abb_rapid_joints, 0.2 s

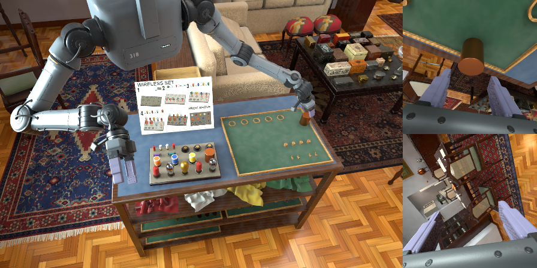R joints 12 52 -25 135 -8 -79 -5, 525 -291 1295, 85 -22 -47, -37 38 -85, 94. L joints 4 38 24 51 -17 -56 74, 353 774 937, 4 45 -89, -100 9 0, 64. Torso joints 666. Base. Camera 1038 -324 2030, -57 33 -75, 50 86 0
T_ROB_R: MoveAbsJ [12.0,52.3,-24.9,134.7,-7.9,-79.0,-4.5], vmax, fine, tool0;
T_ROB_R: g_MoveTo 94.0;
T_ROB_L: MoveAbsJ [4.4,37.7,23.6,51.0,-17.2,-55.8,73.7], vmax, fine, tool0;
T_ROB_L: g_MoveTo 64.1;
Set_torso [666.0];
Set_base [0.0,0.0,0.0];

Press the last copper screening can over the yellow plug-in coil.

T_ROB_R: MoveAbsJ [12.0,52.3,-24.9,134.7,-7.8,-79.0,-4.5], vmax, fine, tool0;
T_ROB_L: MoveAbsJ [6.4,38.3,21.8,46.4,-15.8,-52.8,72.4], vmax, fine, tool0;
Set_base [-0.2,-0.2,0.0];
